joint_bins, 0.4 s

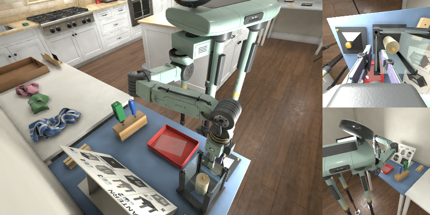R joints -21 106 -85 94 107 -94 9, 411 492 926, 0 0 -100, 96 29 0, 24. Torso joints 615. Base. Camera 713 711 1505, -32 -68 -66, -87 48 -7

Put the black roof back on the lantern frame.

126 141 136 125 141 120 143 106 128 128 128 128
